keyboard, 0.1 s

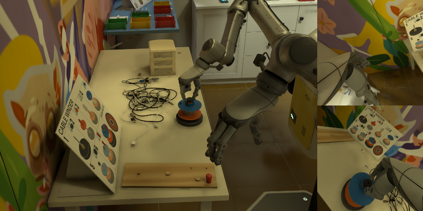R 109 727 1301, 0 100 0, -96 0 -28, 11, tips 15 31 134, 16 67 135, 7 49 67, -12 46 60. L 155 470 617, -1 100 0, 90 0 43, 104, tips 9 10 133, 25 -112 135, 6 -113 135, -11 -113 131. Base. Camera 838, -2 50 86, 100 3 0

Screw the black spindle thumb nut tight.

R> x11
